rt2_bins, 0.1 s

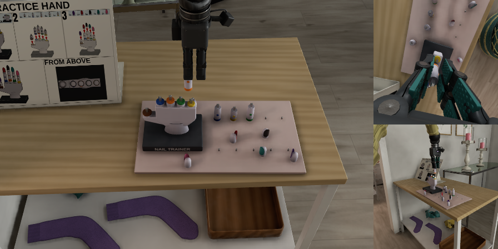R 820 -93 240, 1 -1 -100, -91 42 -1, 17. Camera 156 228 869, 61 -27 -74, -42 -91 -1

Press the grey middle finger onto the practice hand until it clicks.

0 130 138 127 128 128 128 255
